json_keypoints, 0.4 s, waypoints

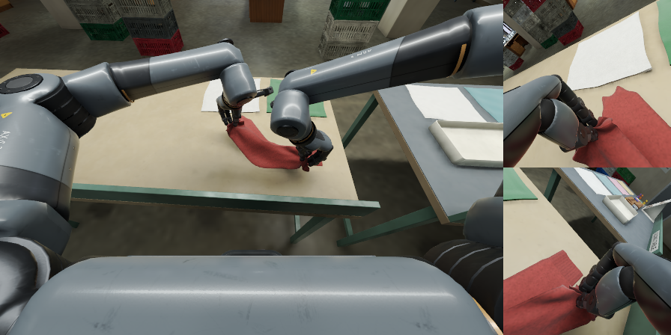R 428 -174 873, 0 0 -100, 23 -97 0, 0, tips 16 34 124, 24 49 125, 6 50 126, -13 48 121. L 591 65 873, 0 1 -100, -88 -48 0, 0, tips 16 -33 124, 24 -49 124, 6 -48 125, -13 -48 121. Base. Head 0 58. Camera 119 0 1301, 53 0 -85, 0 -100 0
{"right": {"points": [428.0, -174.1, 993.1, 425.8, -164.0, 873.1, 430.4, -183.4, 873.0], "thumb": [16.3, 34.0, 124.0], "index": [23.6, 49.1, 124.5], "middle": [5.6, 50.4, 125.8], "ring": [-12.6, 47.7, 121.0]}, "left": {"points": [590.7, 64.5, 992.5, 582.2, 60.5, 872.5, 599.8, 70.1, 872.6], "thumb": [15.9, -33.5, 123.9], "index": [23.6, -48.9, 124.4], "middle": [5.6, -48.2, 125.0], "ring": [-12.6, -47.8, 121.2]}, "base": [0.0, 0.0, 0.000], "head": [0.000, 1.012]}

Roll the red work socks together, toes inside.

{"right": {"points": [458.1, -195.6, 978.8, 456.2, -185.6, 858.8, 460.8, -205.1, 858.8], "thumb": [22.0, 73.1, 105.0], "index": [21.7, 27.5, 113.6], "middle": [5.6, 37.0, 118.5], "ring": [-12.2, 48.1, 121.3]}, "left": {"points": [620.9, 43.0, 979.4, 612.7, 38.9, 859.3, 630.3, 48.4, 859.4], "thumb": [21.9, -71.3, 105.0], "index": [21.7, -27.3, 113.6], "middle": [5.6, -36.4, 118.1], "ring": [-13.1, -48.2, 121.2]}, "base": [0.2, 0.0, 0.000]}
